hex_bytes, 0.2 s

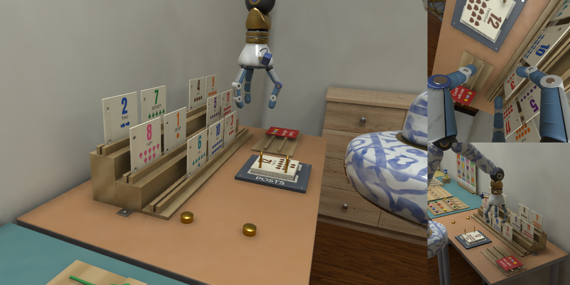R 111 148 816, 1 100 -1, -93 1 36, 78, tips 0 -52 147, 38 22 147, -40 23 147. Base. Camera 301, 1 31 95, 100 -5 0

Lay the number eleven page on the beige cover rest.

6119A77717E67FE80097B80084D8007A87D38018597D2800800800800
